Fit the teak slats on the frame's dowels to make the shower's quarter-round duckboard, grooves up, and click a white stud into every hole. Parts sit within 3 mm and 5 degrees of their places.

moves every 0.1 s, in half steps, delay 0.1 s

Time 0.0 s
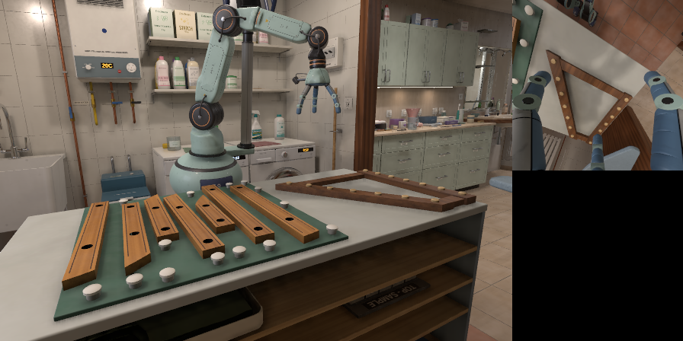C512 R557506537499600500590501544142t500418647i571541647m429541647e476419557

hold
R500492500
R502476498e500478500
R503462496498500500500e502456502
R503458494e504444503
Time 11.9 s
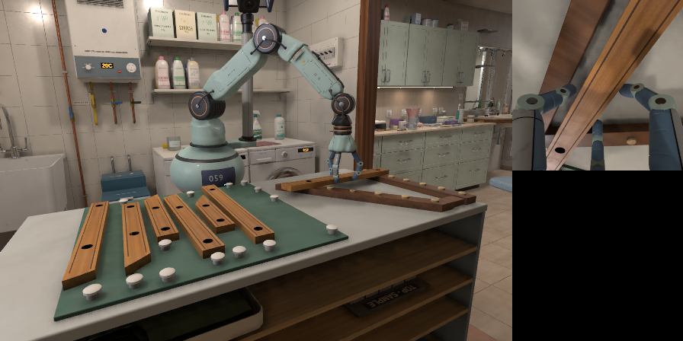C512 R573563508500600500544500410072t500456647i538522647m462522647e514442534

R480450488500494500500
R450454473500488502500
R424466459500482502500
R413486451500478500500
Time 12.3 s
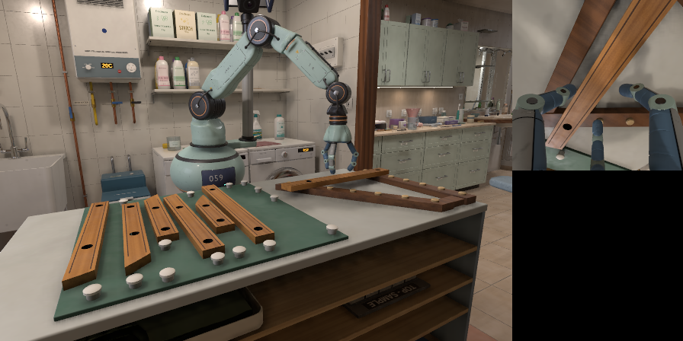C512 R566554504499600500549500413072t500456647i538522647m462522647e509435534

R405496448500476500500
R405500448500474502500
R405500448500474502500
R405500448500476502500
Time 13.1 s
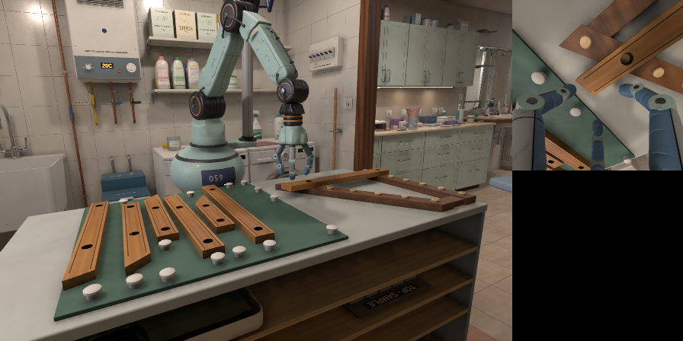C512 R522553480500600500579500439072t500456647i538522647m462522647e485425523

R405500448500474502500
R405500448498476502500
R405498448498476502500
R405498448500476502500
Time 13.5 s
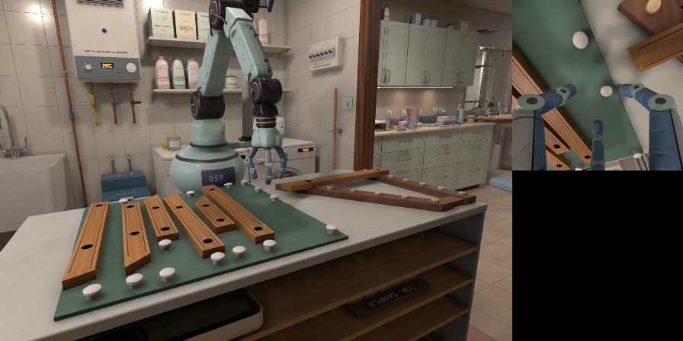C512 R501553468500600500589500454072t500456647i538522647m462522647e475424519

R401500447500476502500
R401500447500474502500
R405498448500474502500
R403498447500476502500
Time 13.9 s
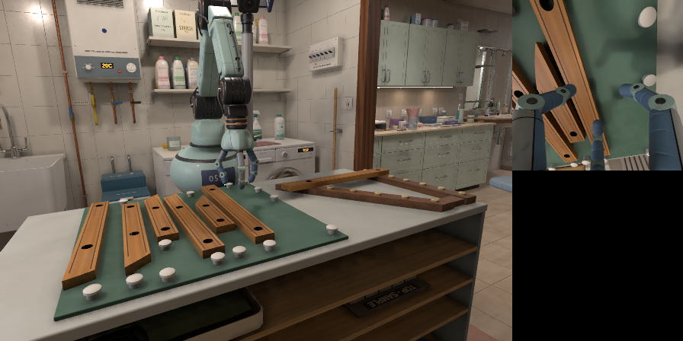C512 R483552458500600500595500470072t500456647i538522647m462522647e468424515

R403500447500476502500
R403500447500474502500
R405500450500476500500
R405500448498476500500
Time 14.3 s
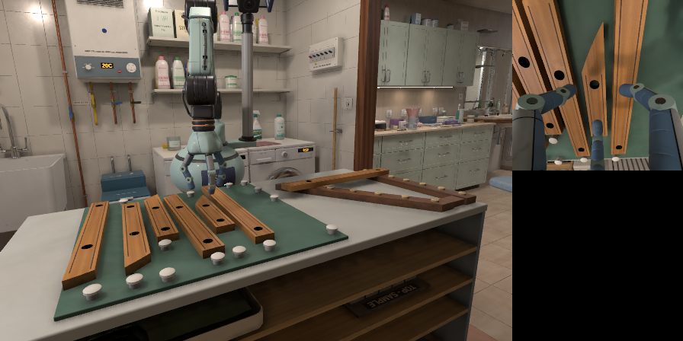C512 R462552447500600501599501488072t500456647i538522647m462522647e458427509

R405498448498476502500
R403498447500474502500
R405500450500474502500
R403500447500476502500
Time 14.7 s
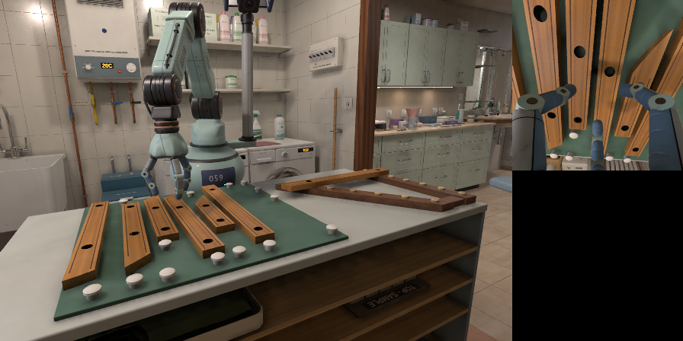C512 R439552434500600501600500509072t500456647i538522647m462522647e445434501

R403498447500476502500
R405498450498476502500
R405504450498476502500
R407510450500476502500
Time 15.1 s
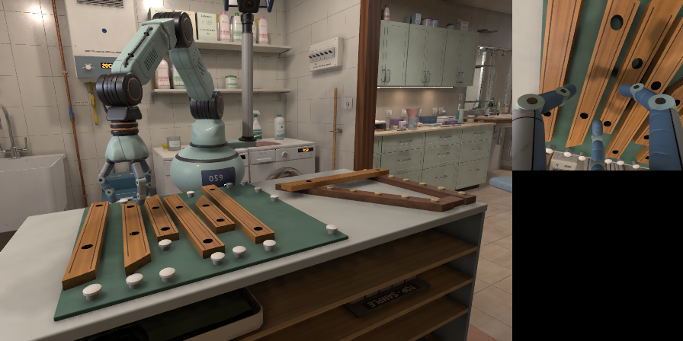C512 R418552423500600500596500527072t500456647i538522647m462522647e435443495

R416514455500478502500
R437516465500484500500
R463512480498490500500
R485506491
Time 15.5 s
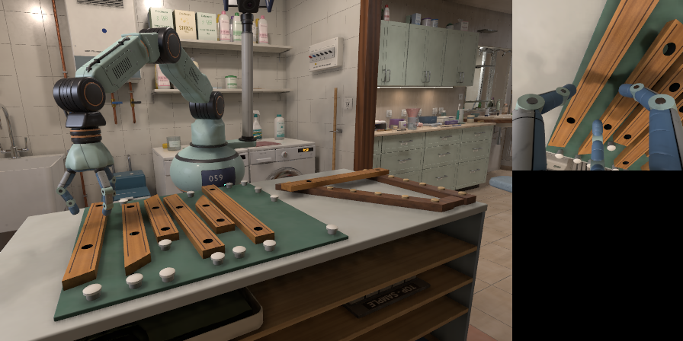C512 R404555416500600501592500539072t500456647i538522647m462522647e428453490

hold
hold
hold
hold
R502518500t500499500i501500500m499500500
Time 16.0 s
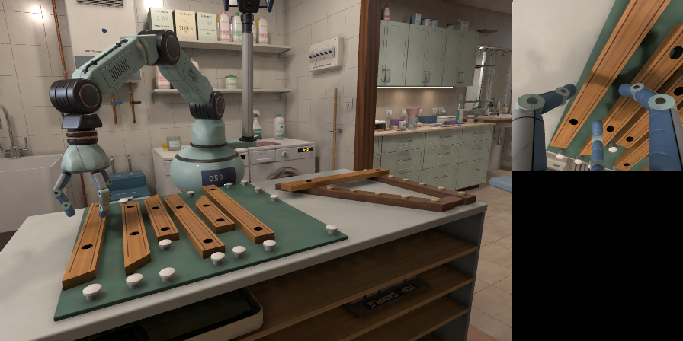C512 R403556415500600500592500540072t500456647i538522647m462522647e427454490

R506534499502502500500
R506544499
R504544499
R502536500
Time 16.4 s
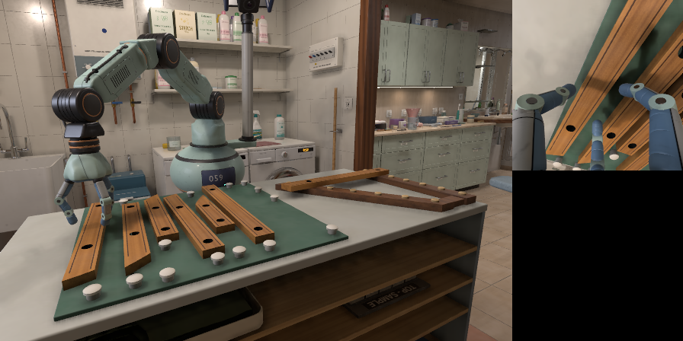C512 R404563415499600501592500539073t500455647i539522647m461522647e427459488

R502526500
R500512500
hold
hold
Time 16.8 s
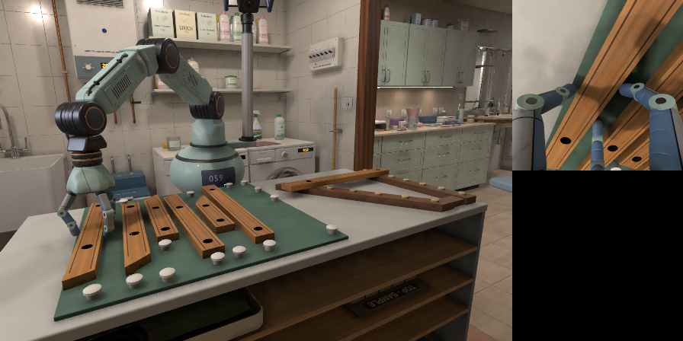C512 R405567415499600501592500539073t500455647i539522647m461522647e427461487

R500500500
Rt500510500i491495500m509495500
Rt500511500
Rt500509500
Rt500510499i494496499m507496499
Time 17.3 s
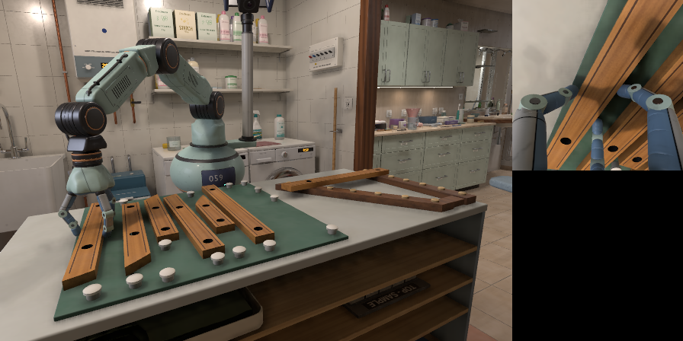C512 R404567415499600501592500539062t500461647i534520647m466520647e427461487

Rt500514498i492494499m509493499
Rt500517497i490491499m510490498
Rt500520495i490489498m510487497
Rt500522493i491486497m509484496
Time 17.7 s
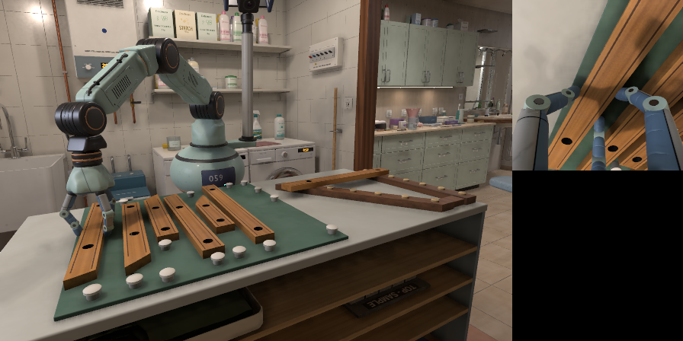C512 R404567415499600500592500539056t500463648i529520647m471520647e427461487

Rt500524491i493483495m507482495
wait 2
R500490500
R500476500
R504452501
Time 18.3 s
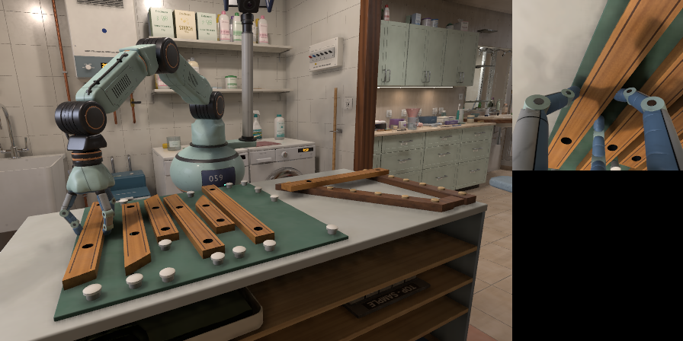C512 R405565415499600501592500539053t500463647i527519647m472519647e427459487

R513432506500504500500
R541438519500510500500
R572456532500516500500
R591480540500522500500
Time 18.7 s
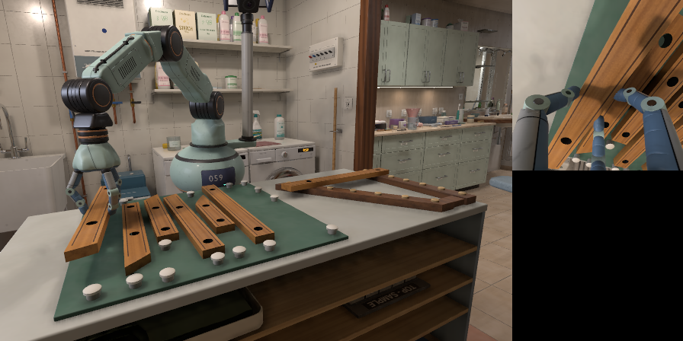C512 R411554418499600500594500534053t500463647i527519647m472519647e430451491

R598492543500524500500
R600498545502524500500
R600500545502524500500
R600500543500524498500
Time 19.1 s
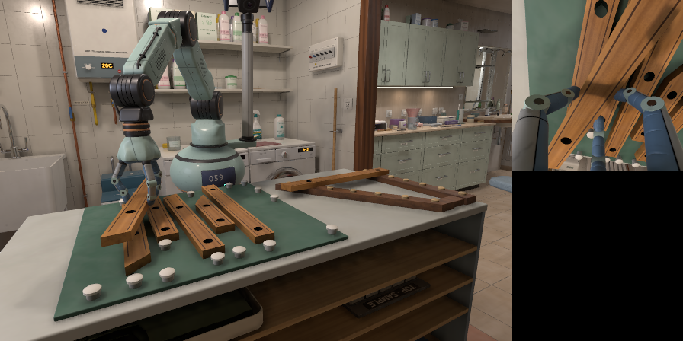C512 R435553428499600501599501514053t500463647i527519647m472519647e444438498

R598500543500524498500
R598500545500524500500
R600500545500524500500
R600498545500524498500
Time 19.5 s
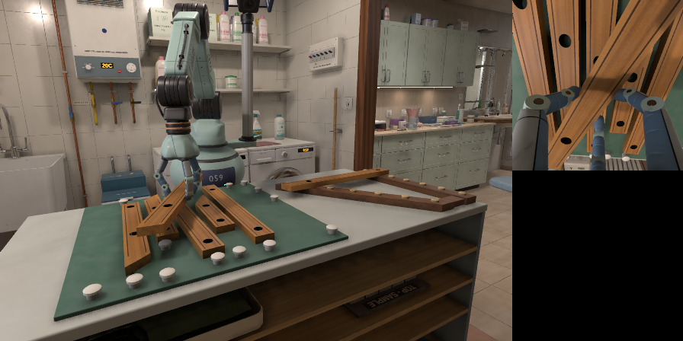C512 R456553438498600500600502496053t500463647i527519647m472519647e454432503

R600500545500524498500
R602500544500524498500
R602500546500526498500
R598498545500524500500
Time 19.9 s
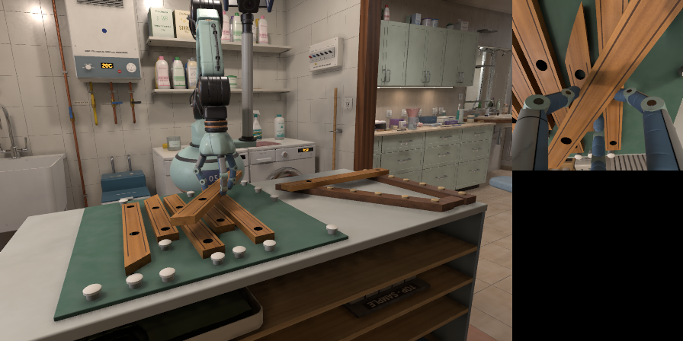C512 R476553447499600500598501480053t500463647i527519647m472519647e462430507

R600498545502524500500
R600500543502524498500
R600500543500524498500
R600500545500526498500
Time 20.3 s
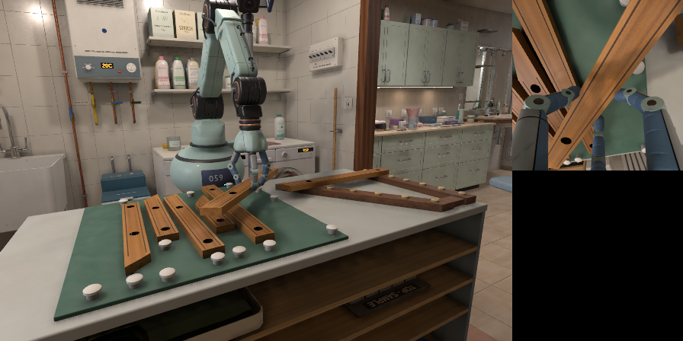C512 R497553456499600500593501463053t500463647i527519647m472519647e472428512

R600498545500526498500
R602498546500524498500
R600500545500524498500
R598500545500524500500
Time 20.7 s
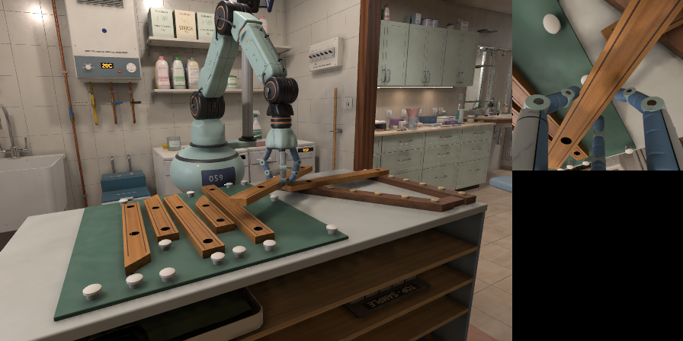C512 R519553466499600500584501446053t500463647i527519647m472519647e483429516

R600498545500524500500
R600498545500524498500
R598500545500524498500
R600500543500524498500
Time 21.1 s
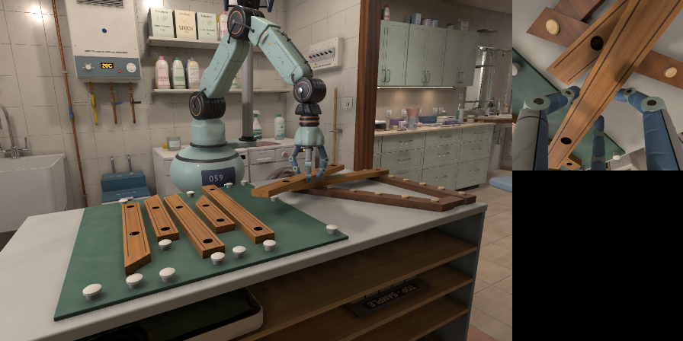C512 R541553476499600500573501431053t500463647i527519647m472519647e493432521

R600500545500524498500
R598500545500524498500
R600500545500524498500
R598506545500524498500
